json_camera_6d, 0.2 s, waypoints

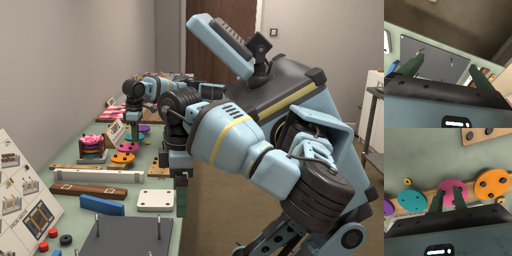R -235 41 1529, -2 95 32, -5 32 -95, 25. L -27 152 810, -1 95 31, 10 31 -94, 110. Base. Camera 604, 2 -95 -32
{"right": {"position": [-0.235, 0.041, 1.529], "rotation": [0.999, 0.030, -0.042, -0.050, 0.321, -0.946], "gripper": 0.025}, "left": {"position": [-0.027, 0.152, 0.810], "rotation": [0.995, -0.016, 0.095, 0.095, 0.314, -0.945], "gripper": 0.110}, "base": [0.000, 0.000, 0.000]}

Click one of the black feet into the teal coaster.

{"right": {"position": [-0.204, 0.049, 1.490], "rotation": [0.999, 0.029, -0.043, -0.050, 0.321, -0.946], "gripper": 0.025}, "left": {"position": [-0.027, 0.152, 0.809], "rotation": [0.995, -0.016, 0.095, 0.095, 0.314, -0.944], "gripper": 0.110}, "base": [0.000, 0.000, 0.000]}
